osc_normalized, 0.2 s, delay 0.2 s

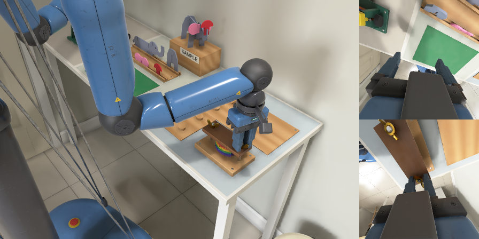R 341 -417 82, 0 0 -100, 88 -47 0, 25. L 506 308 140, 0 0 -100, 0 -100 0, 94. Base. Camera -284 -645 709, 62 44 -65, 59 -81 1

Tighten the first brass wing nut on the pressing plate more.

[0.001, 0.000, 0.029, 0.000, 0.000, 0.000, 0.28, 0.000, 0.000, 0.000, 0.000, 0.000, 0.000, -1.00, 0.000, 0.000, 0.000]
